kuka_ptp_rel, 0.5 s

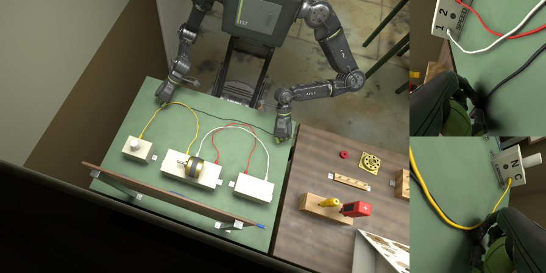R joints -4 20 -6 121 -12 -80 3, 410 -329 1, 0 -47 -88, 100 0 0, 1, tips 18 34 106, 20 57 108, 7 45 63, -10 41 57, -22 41 51. L joints 29 52 -62 122 4 -90 53, 407 287 0, 0 46 -89, -100 1 1, 2, tips 18 -34 106, 19 -57 108, 7 -45 63, -10 -41 57, -22 -42 51. Torso joints 448. Base. Camera 925 47 1057, -36 -10 -93, -32 95 2

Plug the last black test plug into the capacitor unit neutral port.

R: PTP_REL {A1 1.89, A2 1.77, A3 1.96, A4 9.96, A5 4.38, A6 -10.28, A7 -4.39}
R: GRIP(0.0)
R: SET_thumb({thumb_x -1.0, thumb_y -4.0, thumb_z 2.0})
R: SET_index({index_x -1.6, index_y 3.5, index_z 1.6})
R: SET_middle({middle_x 0.0, middle_y 0.3, middle_z 0.9})
R: SET_ring({ring_x 0.3, ring_y 2.5, ring_z -1.6})
L: PTP_REL {A1 2.96, A2 2.34, A3 3.45, A4 9.66, A5 5.49, A6 -7.28, A7 -3.49}
L: GRIP(0.0)
L: SET_thumb({thumb_x -0.2, thumb_y 5.0, thumb_z 2.2})
L: SET_index({index_x -1.1, index_y -3.9, index_z 1.5})
L: SET_middle({middle_x 0.0, middle_y 0.1, middle_z 1.0})
L: SET_ring({ring_x -0.6, ring_y -2.1, ring_z 0.1})
L: SET_little({little_x 0.6, little_y 0.0, little_z 1.0})
